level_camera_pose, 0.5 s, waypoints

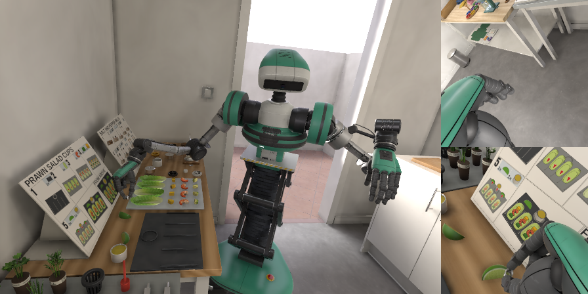R -329 526 817, 23 93 -29, -75 -2 -66, 2, tips 15 33 124, 16 55 126, 6 44 67, -9 41 60, -21 40 55. L 520 333 664, 0 100 0, 38 0 92, 96, tips 15 12 123, 21 -106 124, 4 -106 125, -13 -107 122, -28 -104 102. Base. Camera 1397, 3 33 94, 100 -10 0
R418631454523593471425498434002t500500500i500500500m500500500r500500500l500500500 L630583416500600500538500592096t500500500i500500500m500500500r500500500l500500500 B500500500

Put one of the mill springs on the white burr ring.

R421623484520593469417499444001t500508498i501493498r499501498
